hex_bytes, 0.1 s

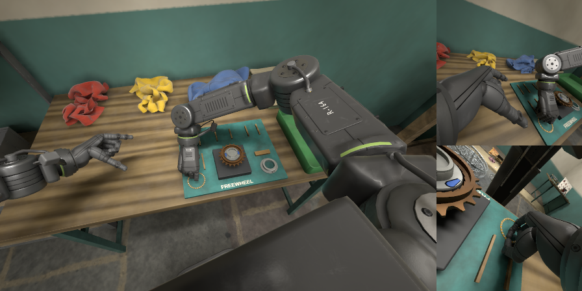R -73 560 284, 0 100 0, 4 0 -100, 0, tips 15 32 90, 17 44 92, 6 36 55, -8 34 49, -17 34 45. L -245 417 277, 84 54 10, 11 1 -99, 61, tips 13 11 103, 13 -89 104, 5 -37 63, -8 -33 56, -18 -33 50. Base. Head -23 54. Camera 567, 0 81 58, 100 0 0

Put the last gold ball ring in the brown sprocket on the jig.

8017F37D2800800800FEA80080080080080080080080080080180B7F380180D7F48008008008008008003DE800800800800800800800800800800800800800800800800800800800800
